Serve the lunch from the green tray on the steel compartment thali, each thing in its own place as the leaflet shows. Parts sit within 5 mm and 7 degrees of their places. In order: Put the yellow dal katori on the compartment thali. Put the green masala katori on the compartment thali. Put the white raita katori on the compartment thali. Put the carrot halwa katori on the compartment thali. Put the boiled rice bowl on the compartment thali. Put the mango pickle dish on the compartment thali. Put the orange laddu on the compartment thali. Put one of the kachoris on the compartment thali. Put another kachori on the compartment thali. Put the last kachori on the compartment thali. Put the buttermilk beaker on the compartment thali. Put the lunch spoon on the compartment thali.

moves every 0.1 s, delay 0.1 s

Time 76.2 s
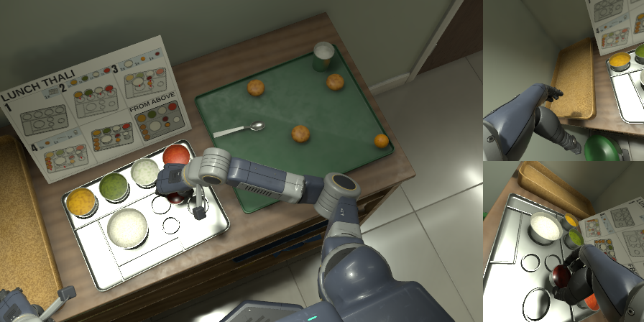C570 R457827343501600499400501509027t515517624i515574625m506545562r490543556l478541551e557797334 L391792270500600500580500440096t515512623i521394624m504394625r487393622l472396602e412787190

R484507496
R494511498
R499507500
R501502500
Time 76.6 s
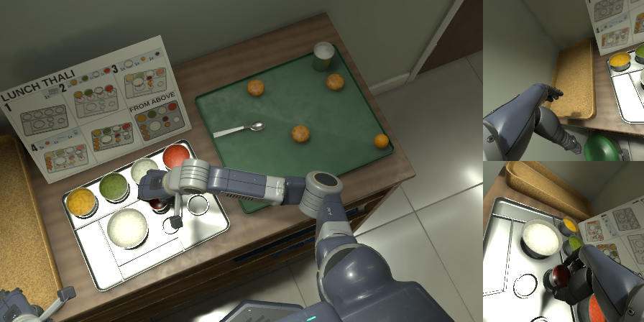C570 R447831341500600500401500515027t515517624i515574625m506545562r490543556l478541551e549796334 L391792269500600500580500440096t515512623i521394624m504394625r487393622l472396602e412787190

hold
hold
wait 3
R502499500
hold
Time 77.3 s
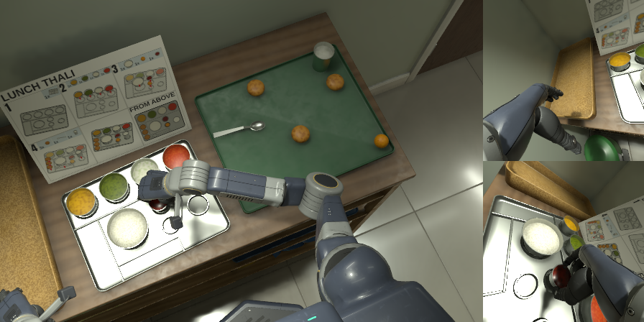C570 R447831341500600500401500515027t515517624i515574625m506545562r490543556l478541551e549797334 L391792270500600500580500440096t515512623i521394624m504394625r487393622l472396602e412787190

hold
hold
R501504500502500500500
R501508500504500501500
R501509500
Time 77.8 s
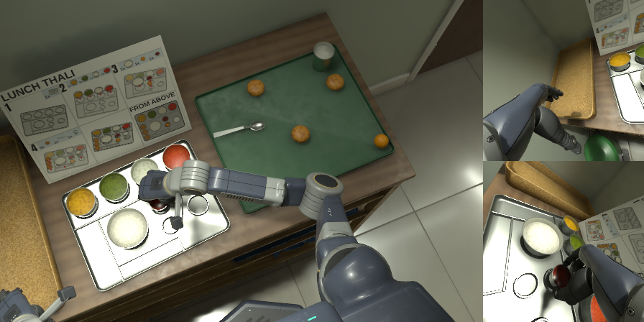C570 R448832341500600501401500515027t515517624i515574625m506545562r490543556l478541551e550797334 L391792270500600500580500440096t515512623i521394624m504394625r487393622l472396602e412787190

R502508500t500508499i501491499
R501505500t500503500i500497500
R501501500t500499500i500501500
Rt500498500i500502500
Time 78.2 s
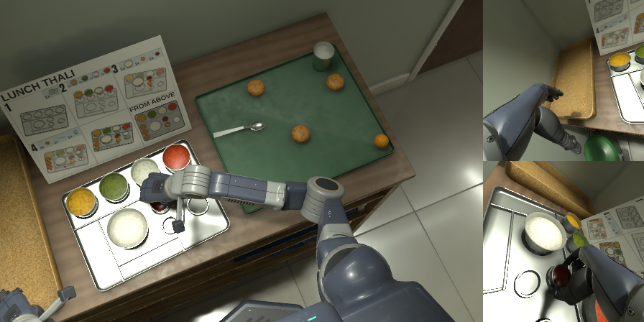C570 R448836342499600504401499515027t515517624i515574625m506545562r490543556l478541551e550799332 L391792270500600500580500440096t515512623i521394624m504394625r487393622l472396602e412787190

Rt500497500i500503500
Rt500496500i500504500
Rt500495500i500507500m500499505r500498504l500500503
Rm500499506r500499503l500499503
Rm500501507r500498507l501498506
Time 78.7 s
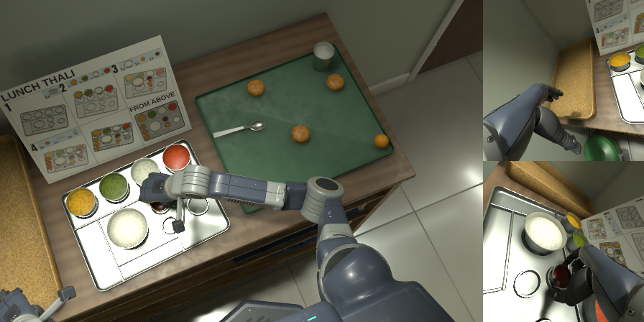C570 R448836342499600504401499515035t515512624i515580625m506544563r490543557l478541551e551799332 L391792270500600500580500440096t515512623i521394624m504394625r487393622l472396602e412787190

Rm500500506r500500504l500499503
R501497500m500500505r500500504l500500503
R503488500m500499504r500500502l500500502
R508479501t500505500i500496500r500499503l501499503
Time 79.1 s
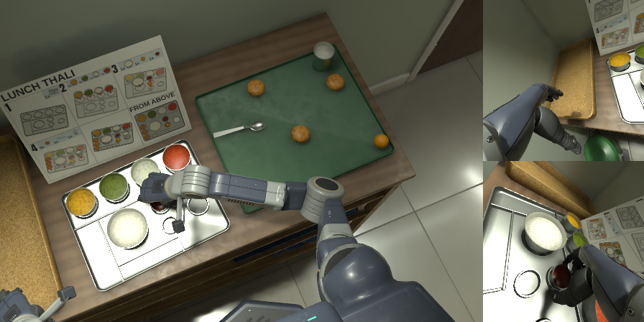C570 R448835342499600504401499515038t515510624i515583625m506544572r490541563l478540557e551799332 L391792270500600500580500440096t515512623i521394624m504394625r487393622l472396602e412787190

R523481507498502501500
R538488512497504501500t500509500i500492500m500500498r500500499l501500499e532504495
R548493515496505501500t500501500i500499500m500500501r500500501l500500501e539508489
R553496516495506501500t500505500i500495500m500500499r500499500l500500499e541510482
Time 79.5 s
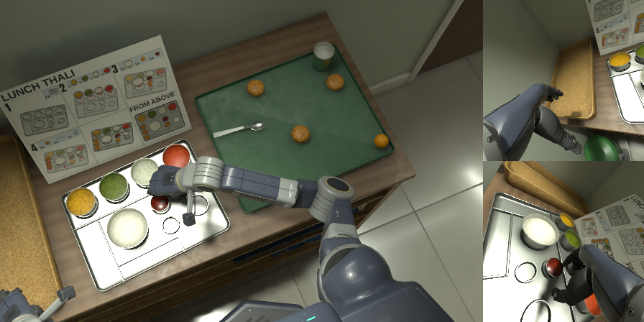C570 R457828344498600502402498518031t515515624i515579625m506544574r490540565l479539559e558799332 L391792270500600500580500440096t515512623i521394624m504394625r487393622l472396602e412787190

R554498516495506502500t500498500i500502500m500500501r500500502l500500501e540510478
R553498516496505502500
R553498516495505501500m500500501
R553498516495505501500
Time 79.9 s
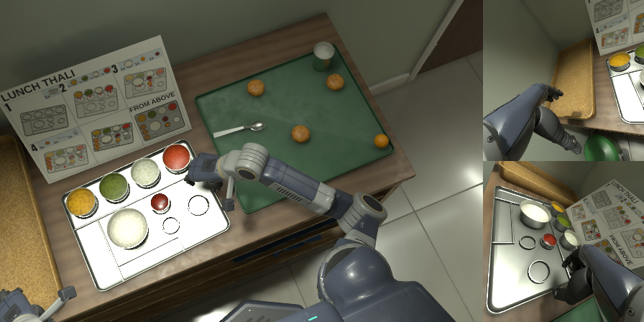C570 R480827351494600496404496527029t515516624i515578626m506543574r490540566l479539559e576804322 L391792270500600500580500440096t515512623i521394624m504394625r487393622l472396602e412787190

R554499516495505501500
R554498516495505501500e524499480
R554498517496505501500
R554498517496505501500
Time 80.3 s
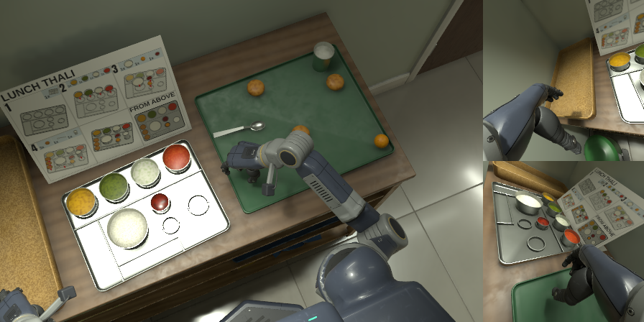C570 R501826357491599490406495534031t515515624i515579625m506543574r490541566l479539559e587805310 L391792270500600500580500440096t515512623i521394624m504394625r487393622l472396602e412787190

R553498516495506501500
R553498516495506501500
R553498517496505501500e516491495
R553497516496505501500e517488498
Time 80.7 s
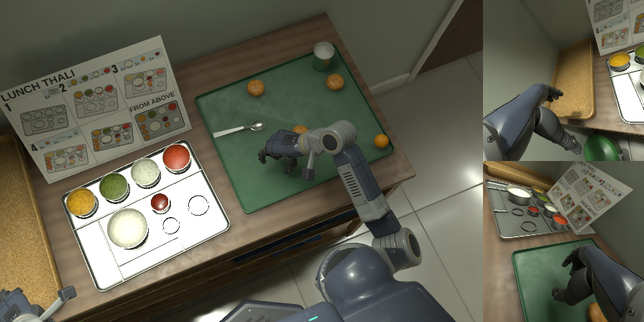C570 R527825365487598484410496543031t515515624i515579625m506543574r490541566l479539559e594805303 L391792270500600500580500440096t515512623i521394624m504394625r487393622l472396602e412787190

R553497516495505501500e515488500
R553498516495505501500e513488502
R553498516496505501500e513486504
R552497516496506501500e513484506
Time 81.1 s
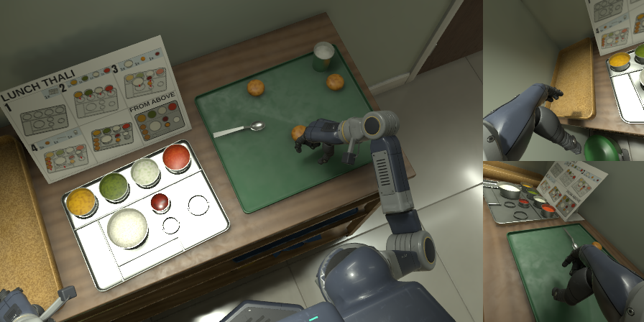C570 R551824372484596478414497550031t515515624i515579625m506543574r490541566l479539559e601800302 L391792270500600500580500440096t515512623i521394624m504394625r487393622l472396602e412787190

R552497516496506502500e512483508
R553497516496505502500e511481511
R553498516496505501500e510478515
R552498515496505501500e508476518
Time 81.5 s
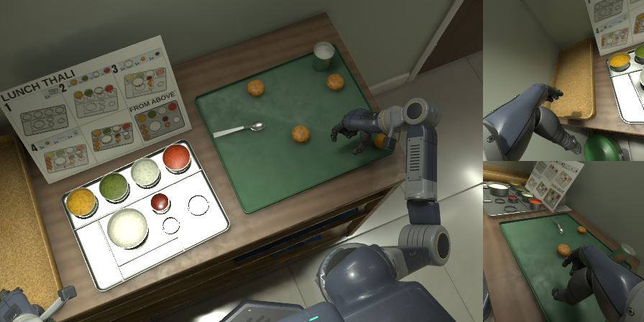C570 R574823379478594474418497558031t515515624i515579625m506543574r490541566l479539559e606792305 L391792270500600500580500440096t515512623i521394624m504394625r487393622l472396602e412787190

R549498514496505501500e506475520
R544499513496505501500
R530505509498504500500
R515511504
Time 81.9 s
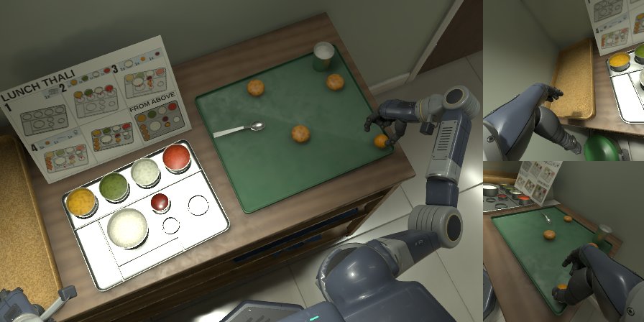C570 R596822385474591469423499564031t515515624i515579625m506543574r490541566l479539559e609781314 L391792270500600500580500440096t515512623i521394624m504394625r487393622l472396602e412787190

R506509500500500499500
hold
hold
hold
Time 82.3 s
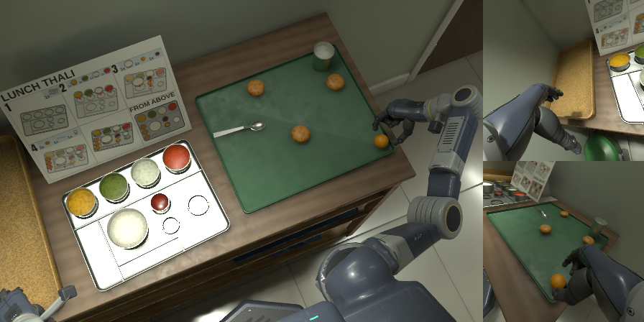C570 R600826386474591469424500565031t515515624i515579625m506543574r490541566l479539559e608779317 L391792270500600500580500440096t515512623i521394624m504394625r487393622l472396602e412787190

hold
hold
R499499498
hold
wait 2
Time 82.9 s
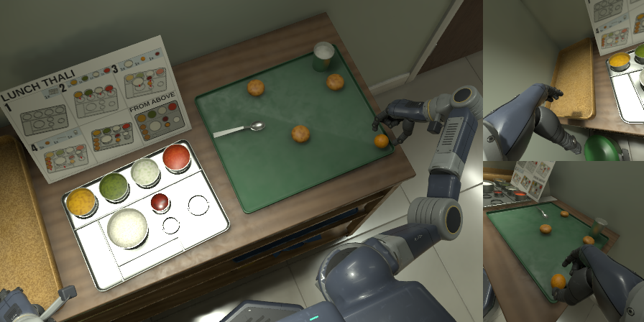C570 R600826386474591469424500565031t515515624i515579625m506543574r490541566l479539559e608780316 L391792270500600500580500440096t515512623i521394624m504394625r487393622l472396602e412787190

R500505499
R500511499
R500514499
R500515500
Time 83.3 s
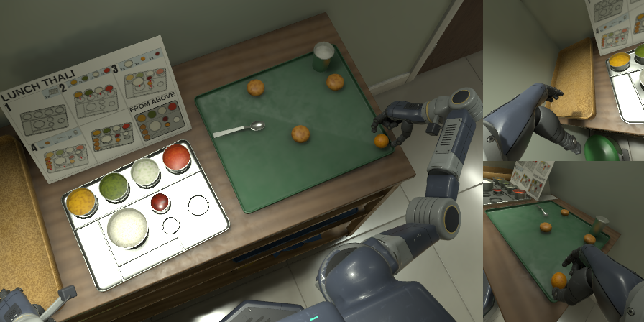C570 R600829386474591469424500565031t515515624i515579625m506543574r490541566l479539559e608780317 L391792270500600500580500440096t515512623i521394624m504394625r487393622l472396602e412787190

R500514500
R500511499
R500506498
hold
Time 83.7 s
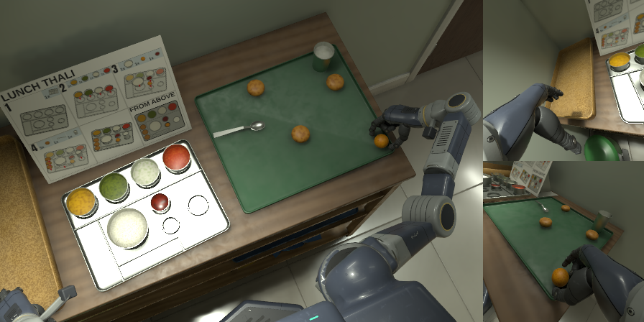C570 R600835386474591469424500565031t515515624i515579625m506543574r490541566l479539559e606781318 L391792270500600500580500440096t515512623i521394624m504394625r487393622l472396602e412787190

hold
Rt500504500i500496500
Rt500512500i500488500
Rt500512500i500488500
Rt500507500i500492500
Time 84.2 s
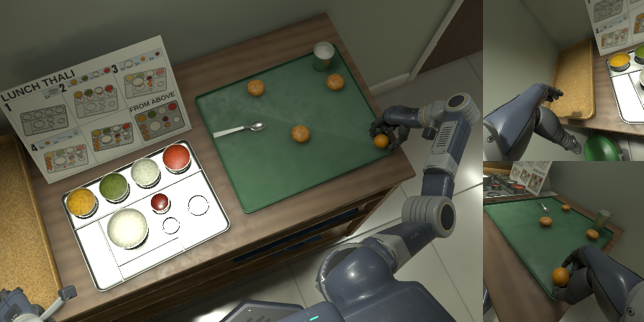C570 R600835386474591469424500565028t515517624i515577626m506543574r490541566l479539559e606782318 L391792270500600500580500440096t515512623i521394624m504394625r487393622l472396602e412787190

Rt501502499i501496499m500500499r500500499
Rt500506498i501492497m500500497r500500497l500500497
R500499499l501500497
R500497499t501510498i501491498m500500497r500500497
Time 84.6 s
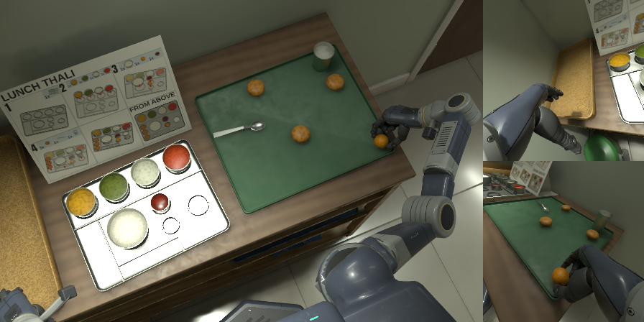C570 R600835386474591469424500565021t515521624i515571625m506543573r490541565l479539559e606782318 L391792270500600500580500440096t515512623i521394624m504394625r487393622l472396602e412787190

R500494499m500500497r500500497l501501498
R499487498m500500497l501500498
R494480496m500500497r500500497l500500498
R481481490500498500500m500500497r500500497l500500498e506507485
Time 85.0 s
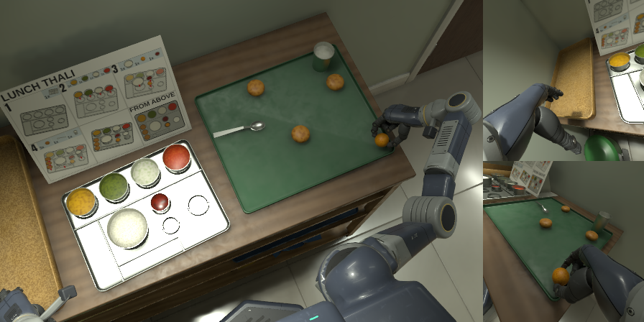C570 R600832386474591469424500565020t515522624i515570625m506544569r490540562l479540555e607782317 L391792270500600500580500440096t515512623i521394624m504394625r487393622l472396602e412787190

R466487485500496500500e503515481
R457494481500495500500m500500497r500501497l500501498e498521480
R453498479500495501500e494522482
R452499479500495501500e492520485
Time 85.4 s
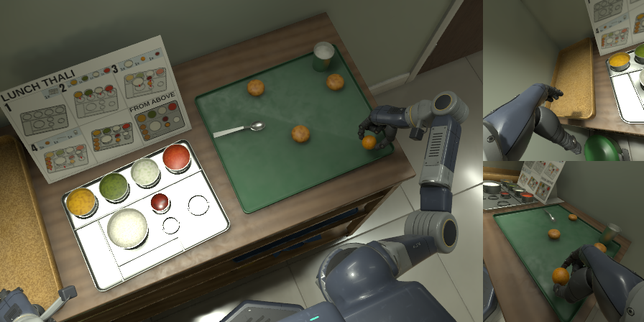C570 R586827381476592468421500561019t515522624i515570625m506544566r490541559l479540553e608788309 L391792270500600500580500440096t515512623i521394624m504394625r487393622l472396602e412787190

R452499479500494501500m500501498r499501498l500501499e491519488
R452500479499494501500e490517491
R452500479499495500500e489515493
R452499479500495500500e488514494
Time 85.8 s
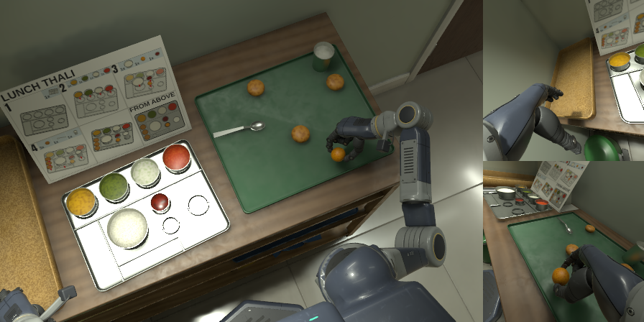C570 R565827372478591466416500554020t515522624i515570625m506544563r490542556l478541551e604796303 L391792270500600500580500440096t515512623i521394624m504394625r487393622l472396602e412787191

R452499478500495501500e488513496
R452500478500495501500
R453500479500494500500
R453499480500494500500
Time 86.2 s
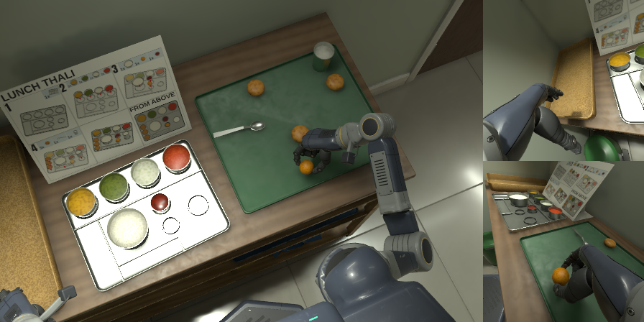C570 R543827363481591464412500547020t515522624i515570625m506545563r490542556l478541551e598802301 L391792270500600500580500440096t515512623i521394624m504394625r487393622l472396602e412787191

R453500479500495501500e487507505
R452500479500495501500e488505506
R453499479500495500500e486504510
R453499479500495500500e485504512
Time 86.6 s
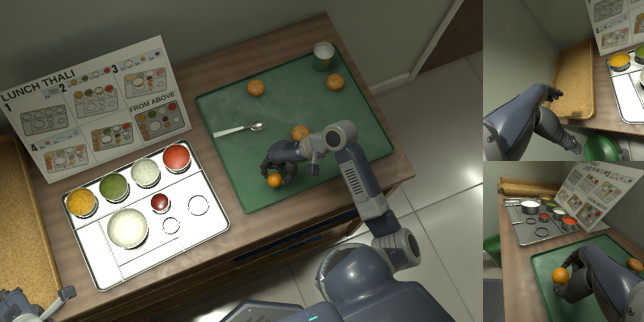C570 R522827355484591462408500539020t515522624i515570625m506545563r490542556l478541551e592806304 L391792270500600500580500440096t515512623i521394624m504394625r487393622l472396602e412787191

R452500479500495501500e484503514
R453500479500495501500
R453499479501495500500
R453499479501495500500
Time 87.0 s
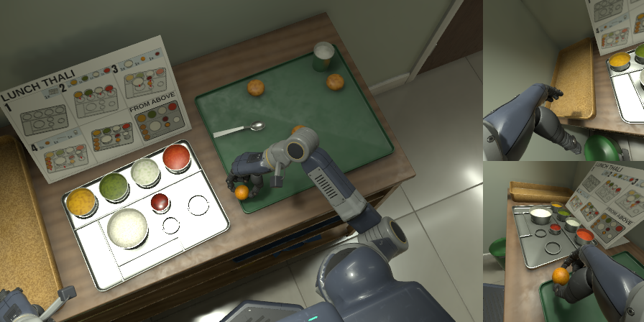C570 R500827346487591461405500532020t515522624i515570625m506545563r490542556l478541551e585807310 L391792270500600500580500440096t515512623i521394624m504394625r487393622l472396602e412787190

R453500479500495501500
R453500480500495501500e475494523
R453499480500495501500e472491524
R453499480500495501500e468492522
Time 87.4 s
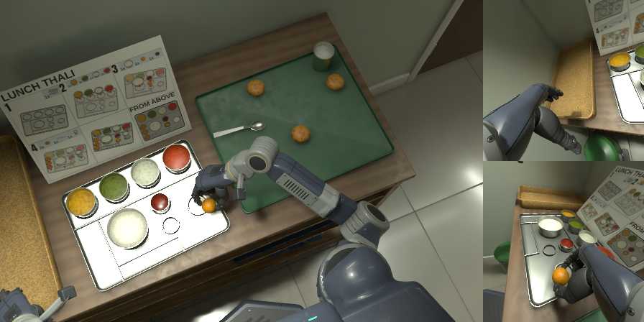C570 R478827337491591460403501523020t515522624i515570625m506545563r490542556l478541551e575805320 L391792270500600500580500440096t515512623i521394624m504394625r487393622l472396602e412787190

R455500481500495501500e467492519
R464501484501496501500
R475502489501498501500
R487507494
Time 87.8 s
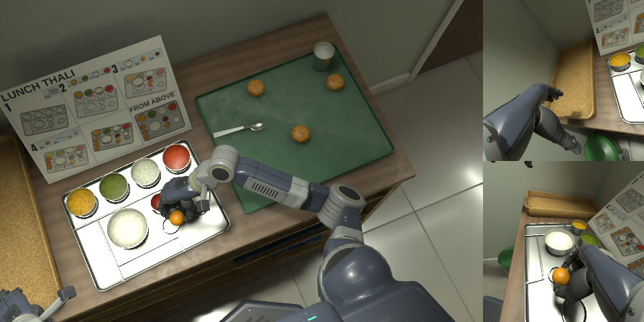C570 R459828329494591460401500515020t515522624i515570625m506545563r490542556l478541551e561802329 L391792270500600500580500440096t515512623i521394624m504394625r487393622l472396602e412787190

R495510497500500500500
R499507499
R500502500500500501500
hold
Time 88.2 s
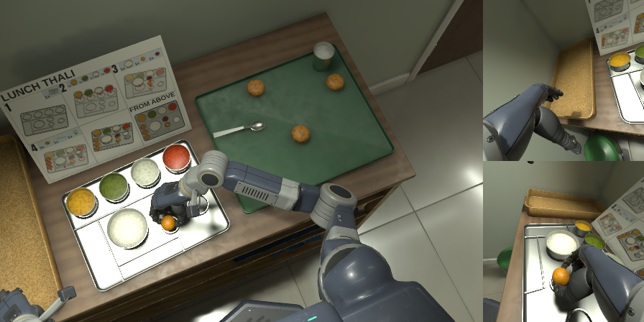C570 R455831327495591460401501515020t515522624i515570625m506545563r490542556l478541551e557802329 L391792270500600500580500440096t515512623i521394624m504394625r487393622l472396602e412787190

hold
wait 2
R502499500
R503499500
hold
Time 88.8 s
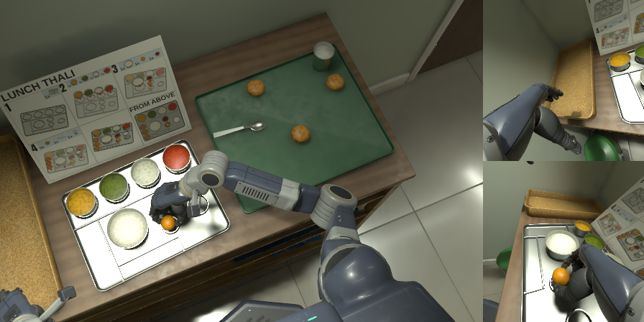C570 R455831327494591460401500515020t515522624i515570625m506545563r490542556l478541551e558802328 L391792270500600500580500440096t515512623i521394624m504394625r487393622l472396602e412787190

hold
hold
R500504500
R500509500
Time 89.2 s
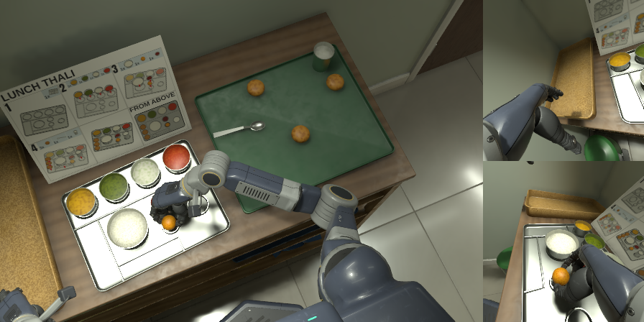C570 R455831328494591460401500515020t515522624i515570625m506545563r490542556l478541551e558802328 L391792270500600500580500440096t515512623i521394624m504394625r487393622l472396602e412787190

R501510499
R501508499t500507499i500494499r500501500
R501504500t500502500i500498500
Rt500499500i500501500r500499500
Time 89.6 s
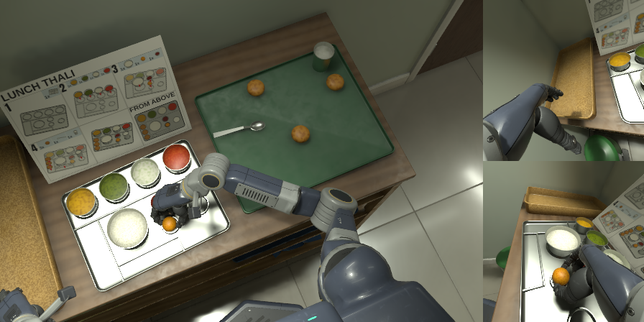C570 R455835327494591460401500515020t515522624i515570625m506545563r490542556l478541551e558804327 L391792270500600500580500440096t515512623i521394624m504394625r487393622l472396602e412787190

Rt500498500i500502500r500499500
Rt500497500i500503500
Rt500497500i500503500
hold
Rt500498500i500502500m500499505r500499504l500499501
Ri500502500m500498507l500498505
Rm500498508r500499507l501498505
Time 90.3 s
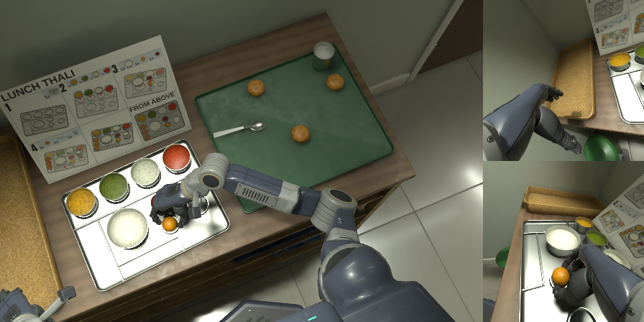C570 R455835328494591460401500515027t515518624i515575625m506544564r490541557l478541552e558804327 L391792270500600500580500440096t515512623i521394624m504394625r487393622l472396602e412787190

R501498499m500500506l500499502
R503488501m500501504r500500504l501499503
R507479504t500496500i500504500m500501503
R519481513502501499500t500491500i500508500r500500502e513493507
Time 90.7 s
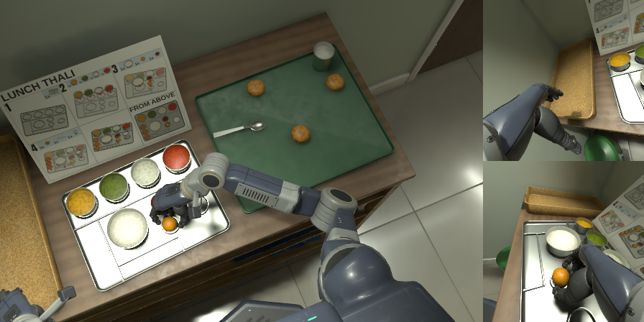C570 R455835327494591460401500515027t515517624i515576625m506543572r490540563l478539556e558803327 L391792270500600500580500440096t515512623i521394624m504394625r487393622l472396602e412787190

R532487522504503498500l500500502e523495502
R541492528505504498500e528498496
R544496530506504499500e529500492
R544498531506504498500e528500491
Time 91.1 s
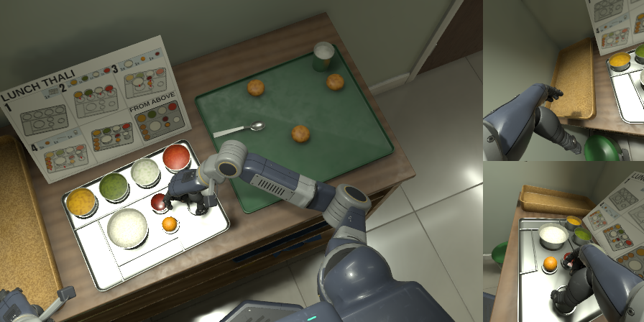C570 R468827337494594465402501519039t515509624i515584625m506543574r490540566l478538559e567801327 L391792270500600500580500440096t515512623i521394624m504394625r487393622l472396602e412787190

R544498531506503498500e525498492
R544498531506503498500e524497492
R544498531505504498500e522496492
R544497531505504498500e520495492
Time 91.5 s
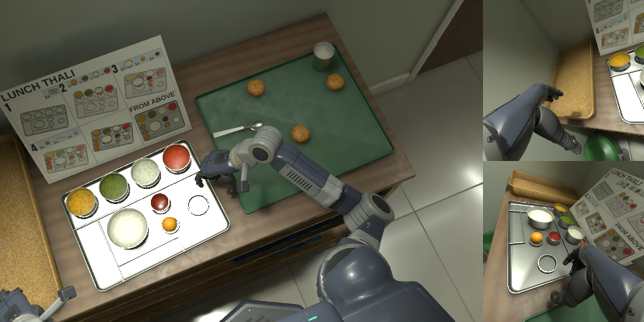C570 R487826351494597475403501525040t515509624i515584625m506543574r490540566l478538559e579801322 L391792270500600500580500440096t515512623i521394624m504394625r487393622l472396602e412787190

R544497532506504498500e519495493
R544498532506504498500e518495493
R544498531506504498500e516494494
R544498531506503498500e515493495
